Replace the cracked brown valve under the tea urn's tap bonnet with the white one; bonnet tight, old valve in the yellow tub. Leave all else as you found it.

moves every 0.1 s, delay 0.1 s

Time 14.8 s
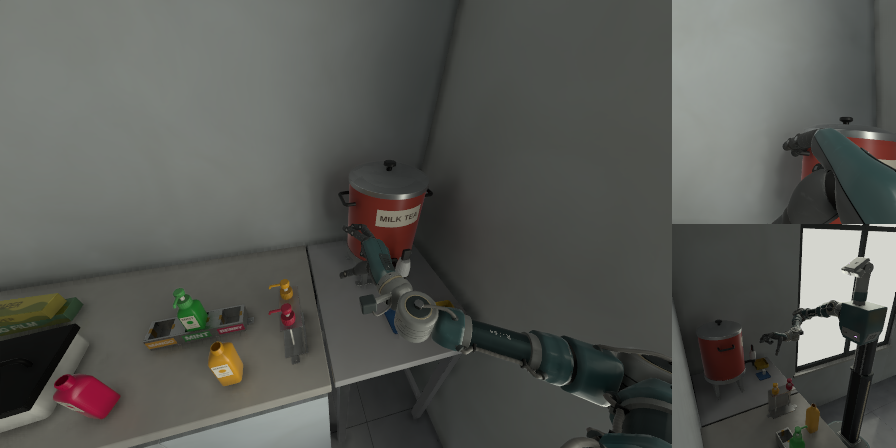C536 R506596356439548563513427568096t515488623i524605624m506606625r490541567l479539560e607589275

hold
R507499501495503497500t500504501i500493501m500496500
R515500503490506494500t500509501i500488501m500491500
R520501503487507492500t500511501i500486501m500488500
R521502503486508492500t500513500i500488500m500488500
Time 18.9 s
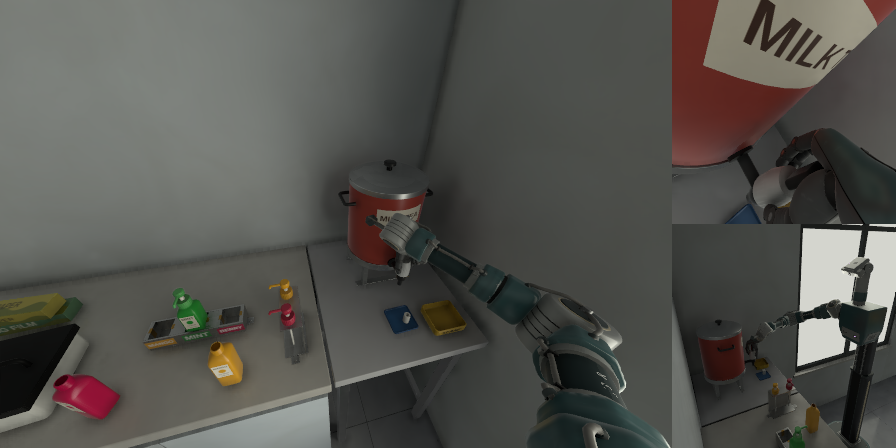C536 R555630376500600500576500565040t515518625i524573625m506572625r490540566l479539560e591588297

Ri500495500m500495500
Ri499500500m500495500
Rt500501500i500499500m500499500
Rt501518497i499493498m500493497r500500498l500500499
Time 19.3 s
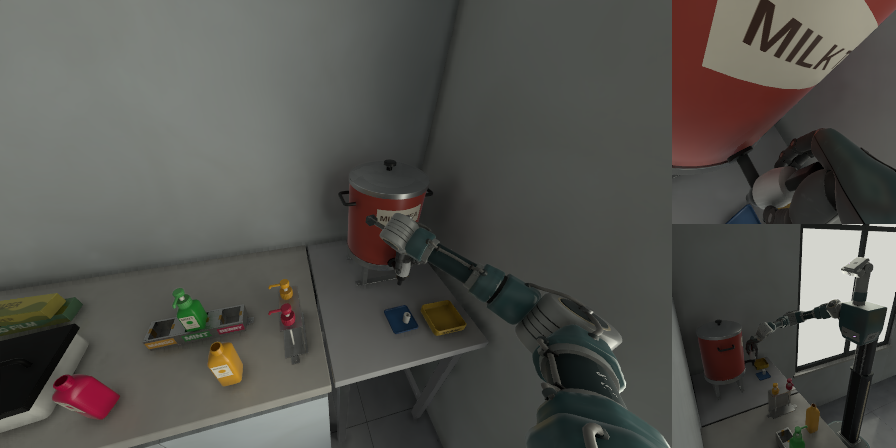C536 R555630376500600500576500565038t515516624i523570625m506568626r490540566l479539560e591588297

Rt503532492i499485496m500487494r500500497l500500497
R499499498500495499500t502528493i498487496l501500497
R499499499500488500500t503530491i498485495m499486494r500500497
R499499499500481500500r500500497l501501497e516490489
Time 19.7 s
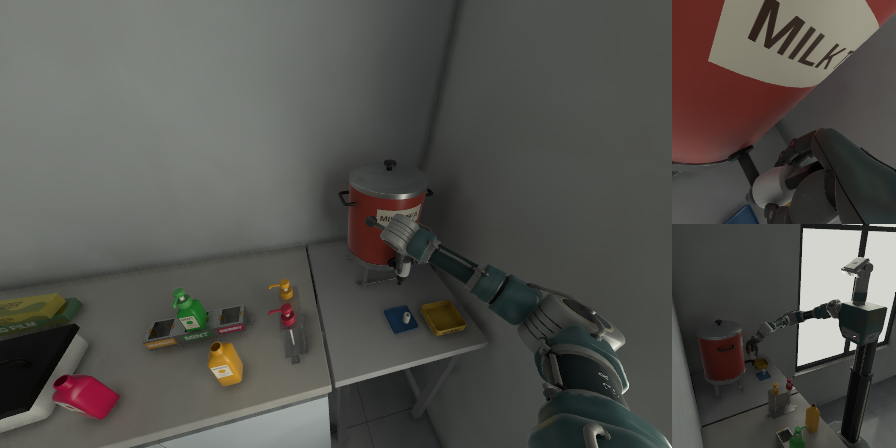C536 R555630376500600500570500571033t516520624i523569625m506567625r490540563l479539557e593587295

R499499499501474500500t502533490i498482495m499485494
R499499499501462500500t499537487i498480494m500484493r500500497
R498499499500452501500t496541484i498477492m500484492r500500497l500500498
R497499499500450501500t492540485m500485493l500500498
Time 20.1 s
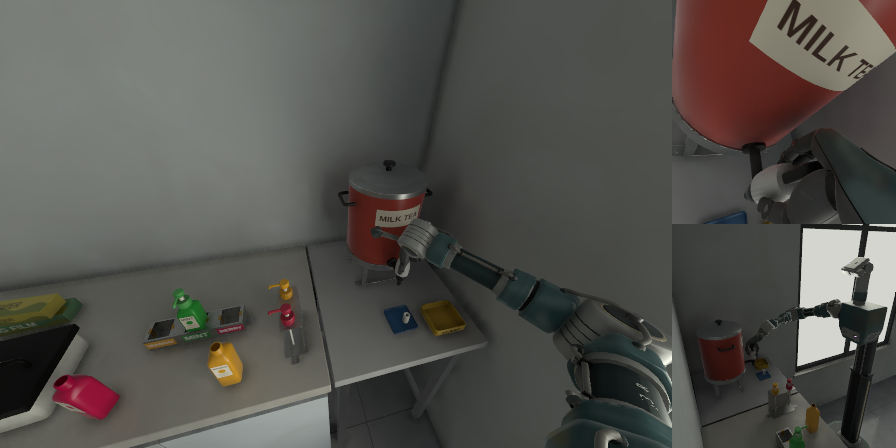C536 R555630376500600500525500597031t526521624i522570625m505564624r490540560l479540554e602581288

R497499498500453500500t490539485i499475492r500501497l500500498e517480485
R497499497500456500500t491539484m500483492l500501498
R499499497500459500500
R500499497500461501500t501538485i498477492m501479490r500501499
